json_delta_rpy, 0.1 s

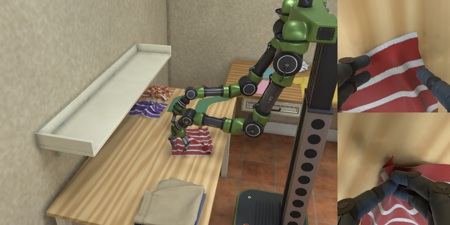R 646 -46 51, 2 0 -100, -84 -54 -1, 0, tips 0 -5 142, 12 5 143, -12 5 144. L 592 164 41, -3 0 -100, 97 -25 -3, 60, tips 0 39 145, 12 -38 147, -12 -38 147. Base. Camera 201 1634 1182, 25 -82 -51, -96 -28 -2

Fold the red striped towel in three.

{"left": {"position": {"x": 0.2, "y": -1.1, "z": -4.3}, "grip": 0.48}}
